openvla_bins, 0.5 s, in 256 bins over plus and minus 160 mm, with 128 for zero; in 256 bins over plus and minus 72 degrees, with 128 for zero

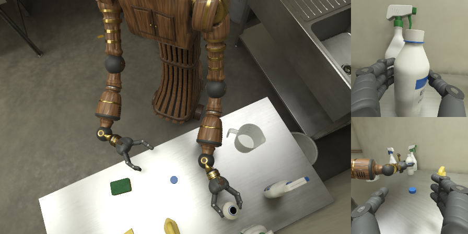R -147 190 1190, 86 47 -22, -51 81 -28, 94, tips 0 -57 145, 23 55 147, 0 55 147, -23 55 147. L 238 401 1105, 41 85 -34, -91 40 -11, 63, tips 0 44 145, 23 -37 146, 0 -37 146, -23 -37 146. Camera 2191, -5 -35 -94

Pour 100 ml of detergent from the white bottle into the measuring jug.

128 128 128 128 128 128 190 128 128 128 128 128 128 128 128 128 128 128 128 143 94 84 125 125 121 96 128 128 128 128 128 128 128 128 128 128 128 128
